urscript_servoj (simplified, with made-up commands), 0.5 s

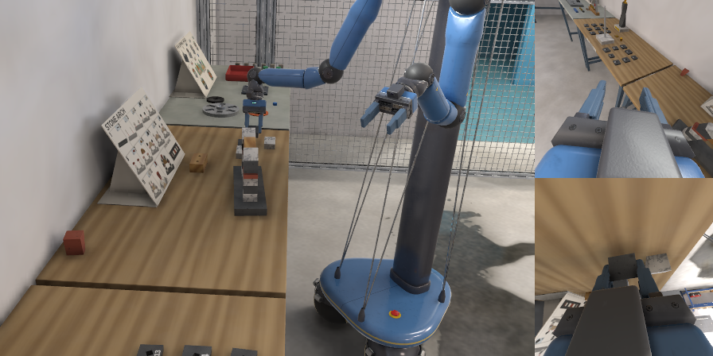R joints 49 16 70 27 -95 72, 429 -461 49, 24 41 -88, -86 51 0, 44. L joints 22 -8 136 0 -60 0, 511 389 367, 86 35 -37, 38 -93 0, 62. Torso joints 832. Base. Camera 1339 1346 796, -43 -79 -43, -88 46 3
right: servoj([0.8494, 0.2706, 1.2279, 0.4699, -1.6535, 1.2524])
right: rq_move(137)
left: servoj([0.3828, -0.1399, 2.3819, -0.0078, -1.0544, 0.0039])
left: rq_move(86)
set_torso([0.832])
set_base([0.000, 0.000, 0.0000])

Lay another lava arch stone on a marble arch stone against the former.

right: servoj([0.5815, 0.1895, 1.6151, 0.3614, -1.8053, 1.5816])
right: rq_move(159)
set_base([0.000, 0.000, 0.0002])
